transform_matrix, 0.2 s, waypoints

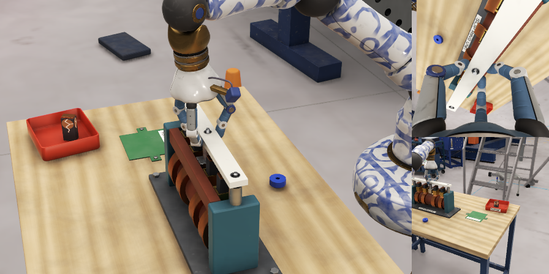R 584 45 207, -12 -4 -99, 99 -1 -12, 29, tips 0 -31 147, 15 12 143, -14 12 143. Camera 897 1100 832, -25 -83 -50, -95 30 -1
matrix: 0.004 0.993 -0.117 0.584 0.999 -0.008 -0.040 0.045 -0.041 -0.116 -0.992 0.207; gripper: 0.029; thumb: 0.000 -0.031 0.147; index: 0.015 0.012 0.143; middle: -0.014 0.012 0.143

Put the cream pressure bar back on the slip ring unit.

matrix: 0.004 0.993 -0.117 0.584 0.999 -0.009 -0.039 0.045 -0.040 -0.117 -0.992 0.203; gripper: 0.014; thumb: 0.000 -0.008 0.138; index: 0.010 -0.003 0.138; middle: -0.009 -0.003 0.137
